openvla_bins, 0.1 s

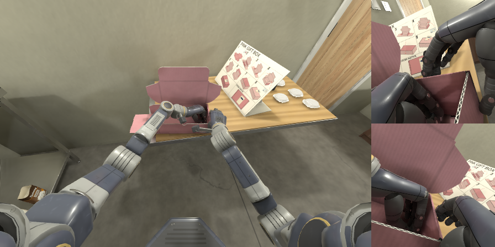R 125 -6 720, -9 21 97, 22 -95 23, 81, tips 15 -1 124, 19 95 125, 4 94 125, -13 94 122, -27 94 107. L 106 -14 772, 54 58 61, -73 68 1, 0, tips 12 -39 121, 22 -46 124, 4 -48 124, -12 -51 122, -27 -53 109. Base. Head 0 49. Camera 1365, 0 -66 -75

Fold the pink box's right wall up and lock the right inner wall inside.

128 128 128 128 128 128 176 128 128 128 129 127 128 128 128 128 128 128 128 128 128 128 128 128 128 123 128 127 1 128 128 128 128 128 128 128 128 128 128 128 128 128 128 128 128 128 128 128 128
